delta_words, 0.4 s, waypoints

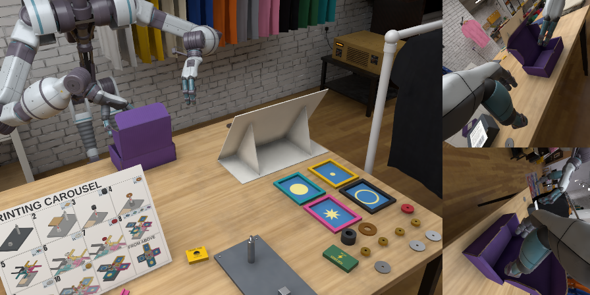R -417 763 1416, 32 80 -51, 78 9 62, 90, tips 21 3 153, 30 113 155, 6 114 154. L -159 737 1646, 6 99 -12, 9 12 99, 85, tips 21 -5 153, 30 -111 155, 6 -111 155. Base. Camera 907, -2 52 85, 100 4 0

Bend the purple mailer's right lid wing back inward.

R left 50 up 1 near 83 tipaway 6 ccw 6 tipleft 5 open 1t500499500i500500500m500501500 L right 3 down 4 away 3 tipaway 1 ccw 2 open 1t500500500i500500500m500500500 B500500500
